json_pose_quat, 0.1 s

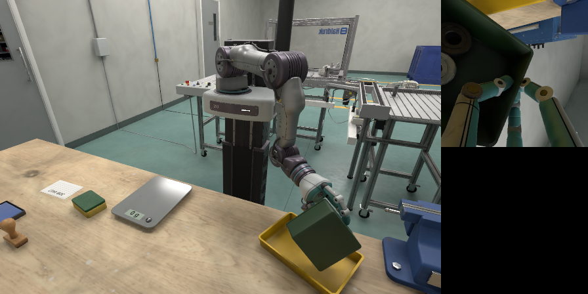R 413 428 1006, 62 74 -25, -53 63 57, 0, tips 0 -10 121, 1 0 120, -6 3 119. Camera 879 370 1382, -80 -41 -44, -45 89 -2
{"arm": {"position": [0.413, 0.428, 1.006], "rotation": [0.446, -0.098, 0.784, 0.419], "gripper": 0.000, "thumb": [0.000, -0.010, 0.121], "index": [0.001, 0.000, 0.120], "middle": [-0.006, 0.003, 0.119]}}

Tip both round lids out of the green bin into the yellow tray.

{"arm": {"position": [0.402, 0.431, 1.002], "rotation": [0.472, -0.155, 0.772, 0.397], "gripper": 0.026, "thumb": [0.000, 0.011, 0.106], "index": [-0.024, -0.014, 0.093], "middle": [0.018, -0.010, 0.097]}}
